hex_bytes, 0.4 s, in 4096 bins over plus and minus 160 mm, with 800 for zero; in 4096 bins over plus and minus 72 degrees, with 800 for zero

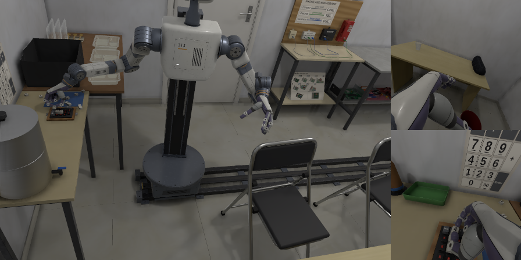R -628 905 1209, 2 87 -49, -100 -1 -5, 5, tips 18 33 106, 18 60 108, 7 45 63, -10 42 56, -22 41 51. L 339 680 950, -60 56 -57, -65 8 76, 96, tips 15 12 123, 21 -106 124, 4 -106 125, -13 -107 122, -28 -104 102. Base. Camera 955, 8 62 78, 99 -13 0

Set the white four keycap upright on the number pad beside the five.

8416E98E485F7F974CFFF800800800800800800800800800800800800800800800800800800800800800000800800800800800800800800800800800800800800800800800800
